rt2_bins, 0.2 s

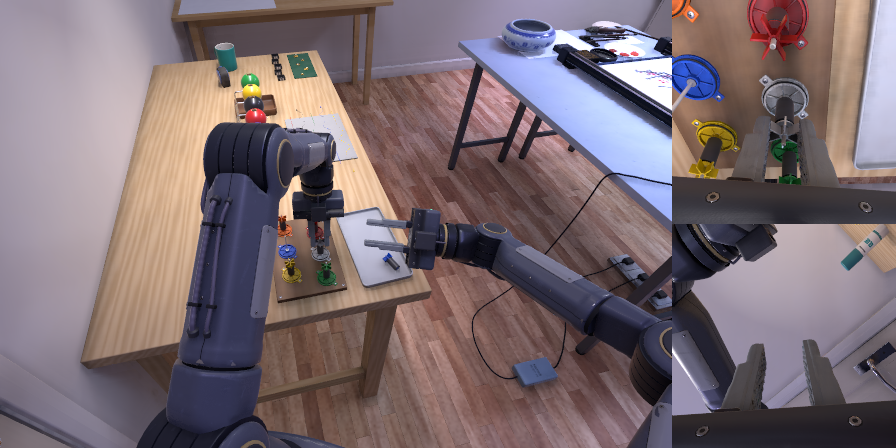R 501 183 196, -34 94 4, -63 -19 -75, 29. L 540 320 63, -23 -13 -96, 50 -87 0, 21. Camera 45 35 723, 62 30 -73, 44 -90 0

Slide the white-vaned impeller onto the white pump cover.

0 128 128 128 128 128 128 188 128 128 128 128 128 128 171
